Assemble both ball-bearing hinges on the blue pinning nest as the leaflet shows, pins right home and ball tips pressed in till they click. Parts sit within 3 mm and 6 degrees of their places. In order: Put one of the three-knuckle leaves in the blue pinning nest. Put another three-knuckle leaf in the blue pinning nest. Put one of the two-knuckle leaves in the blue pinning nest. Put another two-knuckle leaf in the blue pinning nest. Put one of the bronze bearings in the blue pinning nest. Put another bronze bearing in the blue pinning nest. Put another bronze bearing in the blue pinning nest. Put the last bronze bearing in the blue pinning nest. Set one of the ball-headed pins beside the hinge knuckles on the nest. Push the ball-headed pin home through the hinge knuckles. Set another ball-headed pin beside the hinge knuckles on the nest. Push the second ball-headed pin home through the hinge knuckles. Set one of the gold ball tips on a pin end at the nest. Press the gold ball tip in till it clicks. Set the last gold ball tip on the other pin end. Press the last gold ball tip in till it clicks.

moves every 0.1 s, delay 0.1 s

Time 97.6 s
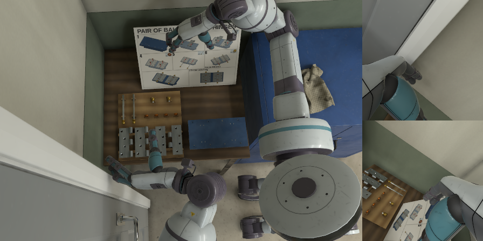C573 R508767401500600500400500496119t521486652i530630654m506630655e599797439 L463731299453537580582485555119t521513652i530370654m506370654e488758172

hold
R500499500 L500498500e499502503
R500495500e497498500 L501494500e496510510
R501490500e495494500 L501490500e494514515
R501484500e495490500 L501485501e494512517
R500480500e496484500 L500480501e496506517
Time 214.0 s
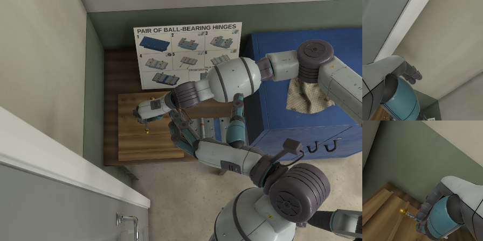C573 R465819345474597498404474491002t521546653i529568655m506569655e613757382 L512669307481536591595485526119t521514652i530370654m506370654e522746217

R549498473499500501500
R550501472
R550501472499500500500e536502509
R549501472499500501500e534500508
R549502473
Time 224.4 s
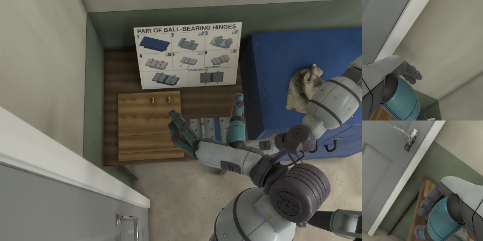C573 R559827312466594498406466495022t521536653i530579655m505579655e680750393 L512669307481536591595485526119t521514652i530370654m506370654e522746217

R500482496
R500489498
R500495499
hold
hold
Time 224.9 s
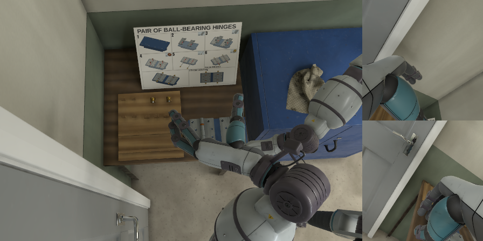C573 R559821310466594498406466495022t521537653i530579655m505579655e680748394 L512669307481536591595485526119t521514652i530370654m506370654e522746217

hold
Rt500497501i500505501m501498498
Rt500483503i498520503m501485486
Rt500467502i495533502m502477465
Rt501462499i494542497m502478453
Rt501466496i494531495m502493458
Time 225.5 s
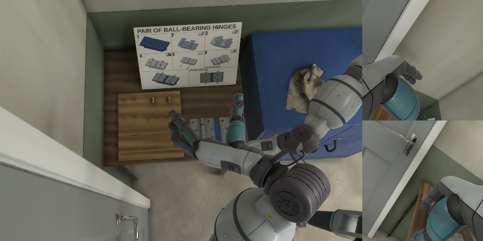C573 R559821310466594498406466495048t521514656i527606658m507559629e680748394 L512669307481536591595485526119t521514652i530370654m506370654e522746217

Rt500479496m501499474
hold
Rm500499495
hold
R499500501
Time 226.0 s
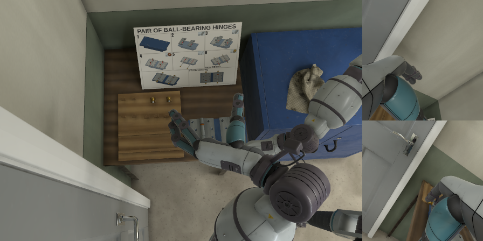C573 R559821310466594498406466495084t521487652i522629653m508555594e680748394 L512669307481536591595485526119t521514652i530370654m506370654e522746217

R493498505
R484496512499500499500t500506501i499498500
R473495520499500497500t500510501i499495501
R465496526498501496500t500512501i500493501
R459498530498501496500t500511500i500494500
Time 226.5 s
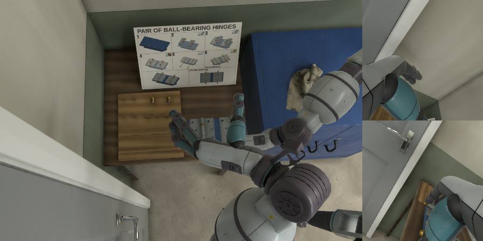C573 R551820316469595497405469495073t521494653i521621655m508554593e677747395 L512669307481536591595485526119t521514652i530370654m506370654e522746217

R456500533498501496500t500510500i500494499
R454500534498501496500t500511500i500496498e474502502
R454500534498501496500t500511500e472501502
R450503536499501498500t496505501i500497499
R452504535498500497500t499493500i500494500
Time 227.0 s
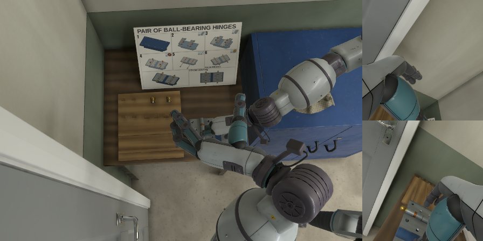C573 R529819332478597494403477497053t522509653i522611655m508554593e665748396 L513669307481536591595486526119t521514652i530370654m506370654e522746217

R454500535499500497500i500491500
R455499534499501497500i500490500
R456500533499501497500i500489500
R455500534498501497500i500489500
R455501534498501496500i501489500e462501494
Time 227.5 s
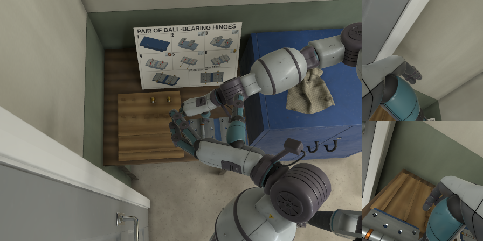C573 R504820350484598491401484498056t521500653i522597655m508554593e648751394 L512669307481536591595485526119t521514652i530370654m506370654e522746217

R454502535499501496500i501489500e459501492
R454501535499501496500t500501500e458502490
R455500534499502496500t500507500i500497499m500500499e456504487
R455500533499502496500t500502500i500499500m500500501e454504484
R456501533500501497500t500504500i500497500m500500501e453503481
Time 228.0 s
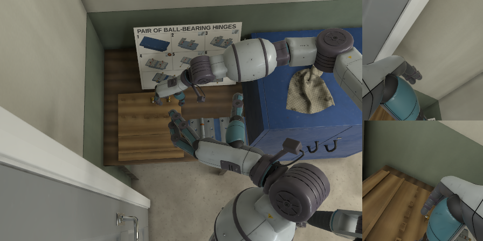C573 R481821367493599487400493500046t521503653i523585654m508554592e626752389 L512669307481537591595485526119t521514652i530370654m506370654e522746217

R464511528500501497500t500505500
R474521520500501498500t500509500i500497500
R486525511t500510500
R495521505t500511500
R500512501t500511500
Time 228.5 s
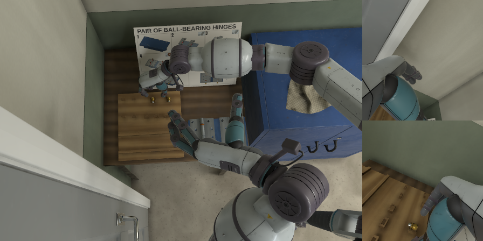C573 R466828377497599485400497501037t522511653i523582655m508554593e606756379 L511669307481537591595485526119t521514652i530370654m506370654e522746216

Rt500512500
Rt500512500
Rt500512500
Rt500502499i501496499m500500499
Rt500507499i501490498m500500497
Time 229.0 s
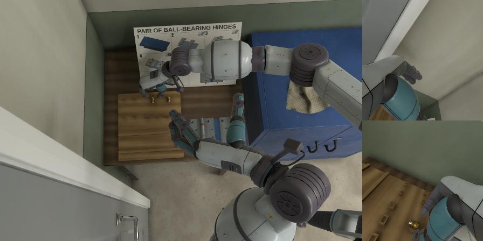C573 R466831377496599486400496501019t522529653i523582655m508554593e606757378 L512669307481536591595485526119t521514652i530370654m506370654e522746217

R501500500t500501500i500501500m500501500
R501503497t500503501i499504501m500500501
R501506494t500501500i500503501m500500501
R500509493t500506499i501494499m500500497
R500510495499501500500t500501500i500501500m500499500
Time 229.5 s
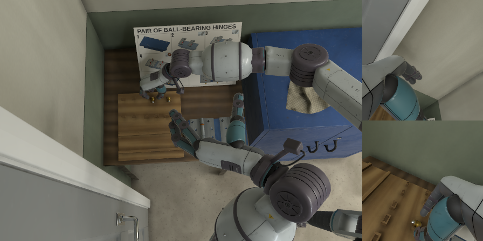C573 R467832376496599486400496501014t522533653i523580655m508554593e606758378 L512669307481536591595485526119t521514652i530370654m506370654e522746217

R500511497m500500501
R501509499
R500505499
R500502500
hold
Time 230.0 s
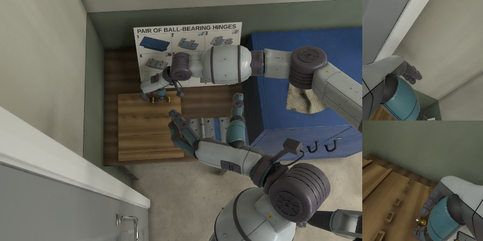C573 R467836375496599485400496502013t522534653i523582655m509554593e606760377 L512669307481536591595485526119t521514652i530370654m506370654e522746217

Rt500502500i500499500
Rt500505500i500496500
Rt500505500
Rt499505500i500496500
Rt500504500i501495500
Rt500504500
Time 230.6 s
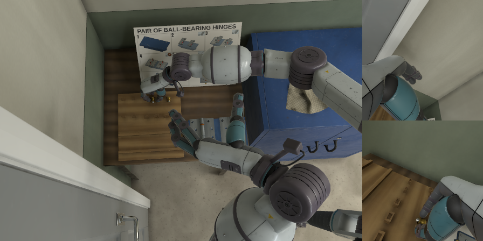C573 R467837375496599485400496502006t521539653i523577655m509554593e606760376 L512669307481536591595485526119t521514652i530370654m506370654e522746217

Rt500499500i501495500
Rt500504499i500497499
Rt500507498i500495498m500500498
Rt501509498i501495498m500500496
hold
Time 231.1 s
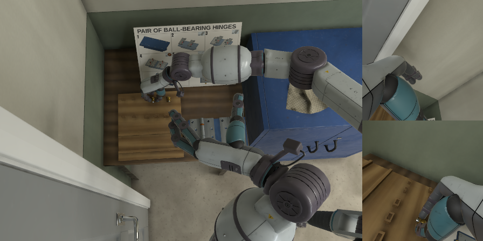C573 R467836375496599485400496502002t521542653i524573654m509555592e606760376 L512669307481536591595485526119t521514652i530370654m506370654e522746216

Rt501506498m500500497
Rt500505499i500496499
R500500500
R500493499
R500483499
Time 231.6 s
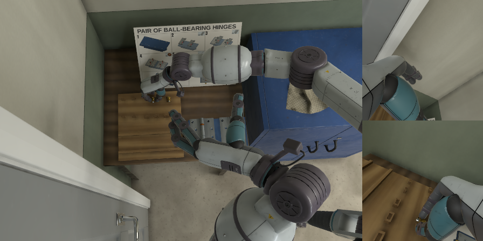C573 R467836375496599485400497502001t521543653i524573654m509555588e606760377 L512669307481536591595485526119t521514652i530370654m506370654e522746216

R504472498t501506499i501494499m500500499e508485512
R511468497t501507498i501493498
R526474493t501508498i501492498m500500498
R540485488t501510497i501491497m500500497
R549494485i501490497
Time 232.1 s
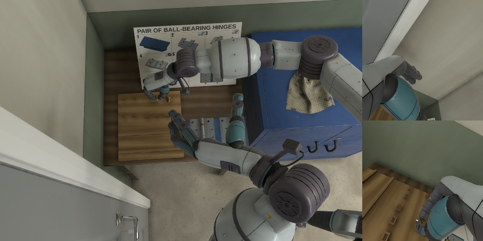C573 R472824373496599486400496502000t521543653i524572654m509555587e613754383 L512669307481536591595485526119t521514652i530370654m506370654e522746217

R551497483499501499500t502511497i502489497e547489520
R552499483t502512496i502488496m500500499e546486518
R552500483t502513496i502488496m500500499
R552499483t502514496i502487496
R552499483t502515495i502486495m500500499
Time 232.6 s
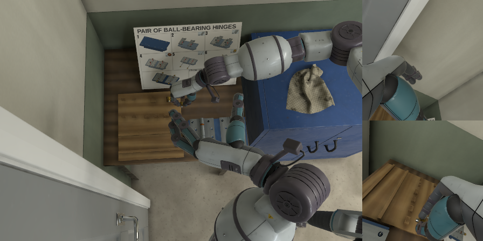C573 R501822365496599486400496504000t521544653i524571654m509555584e637748393 L512669307481536591596485526119t521514652i530370654m506370654e522746217

R545503486
R535509489t502517494i503485494m500500498
R520514491t502518494i503484494
R507513492
R501509495t503519493i503482493m500501498
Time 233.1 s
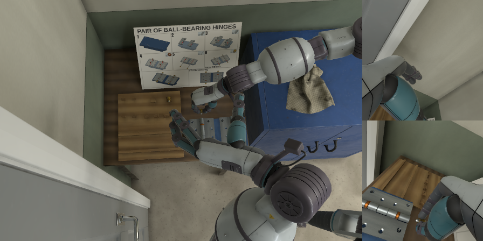C573 R518824359496599486400496504000t521544653i525571654m509555582e654743397 L512669307481536591596485526119t521514652i530370654m506370654e522746217

Rt503520493
R500500500t504521493i503481493
Rt504522493i503480492m500500499
hold
Ri502479491m500500498
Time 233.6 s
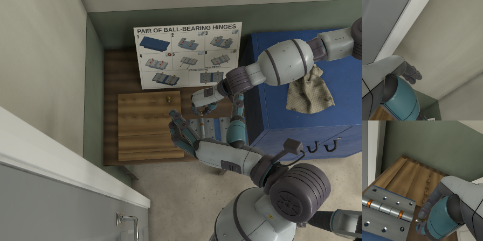C573 R519827358496599486400497503000t521545653i526571655m509556580e654744397 L512669307481536591595485526119t521514652i530370654m506370654e522746217

R500501499500503500500
R500501496501509500500
R501500494502511500500
R501499494502509500500
R500499494501505500500
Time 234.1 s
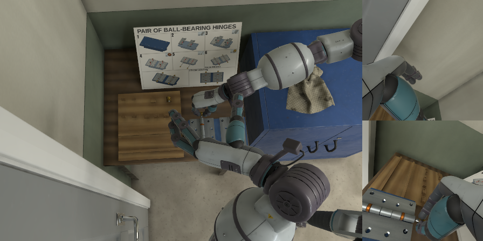C573 R519827357495599487401497513000t521545653i524571654m509556579e654746396 L512669307481537591595485526119t521514652i530370654m506370654e522746217

R500501494
R500501493e498499500
R501501493
R501501492500500500500t506522492
R501502490
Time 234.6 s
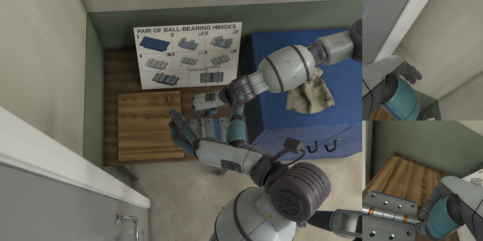C573 R519826354494599489402496518000t519545653i524571654m509556579e654746396 L512669308481537591595485526119t521514652i530370654m506370654e522746217

R500500500500500500500
hold
R499501501t509521492i504480492
hold
hold
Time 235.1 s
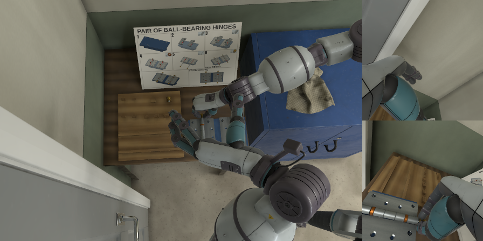C573 R519826354494599489402496518000t519545653i525571654m509556579e654747396 L512669307481536591595485526119t521514652i530370654m506370654e522746216

hold
R499501498
Rt505516495i501484494
Rt502506498i500495498
Rt501500500i500501500
Rt501500500
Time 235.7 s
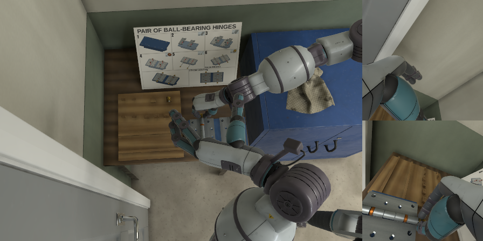C573 R519826354494599489402496518000t519545653i525571654m509556578e654747396 L512669307481536591595485526119t521514652i530370654m506370654e522746217

Rt501500500i501501500
R500501500t501500500
Rt502498500i500503500
Rt502492500i498508500m500499504
Rt503491500i497509500m500500507
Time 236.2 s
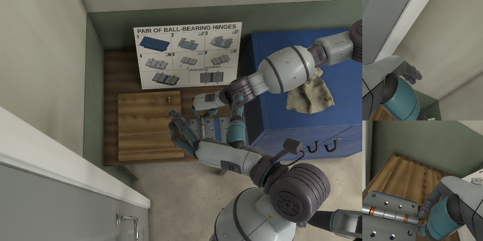C573 R519827354494599489402496518002t519542653i526573654m509556578e654747396 L512669307481536591595485526119t521514652i530370654m506370654e522746216

Rt503491500i498505500m500500507
R500500500i499501500m500500508
R500500505t504495500m500499506
R500499510t504496501i499499500m500499505
R504500512t502498501m500500503
